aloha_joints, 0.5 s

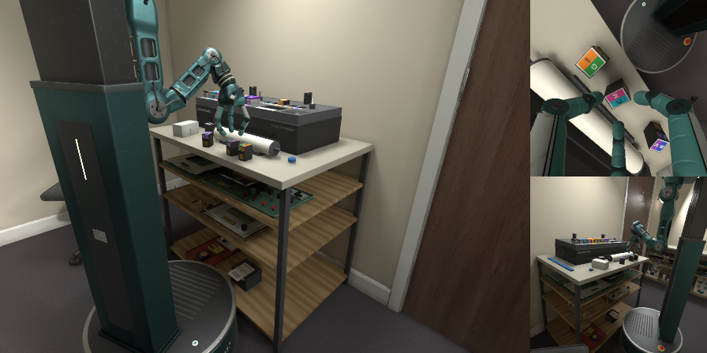R joints 20 -8 135 -38 -106 -130, 286 -145 871, 0 0 -100, -4 100 0, 50, tips 0 -33 153, 29 17 152, -29 17 152. Torso joints 680. Base. Camera -582 -636 1107, 85 35 -38, 39 -92 2
[0.349, -0.140, 2.357, -0.666, -1.842, -2.270, 0.34, 0.000, -0.033, 0.153, 0.029, 0.017, 0.152, -0.029, 0.017, 0.152, 0.680, 0.000, 0.000, 0.000]

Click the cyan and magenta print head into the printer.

[0.347, -0.160, 2.326, -0.661, -1.806, -2.232, 0.34, 0.000, -0.033, 0.153, 0.030, 0.017, 0.152, -0.029, 0.017, 0.152, 0.680, 0.000, 0.000, 0.000]
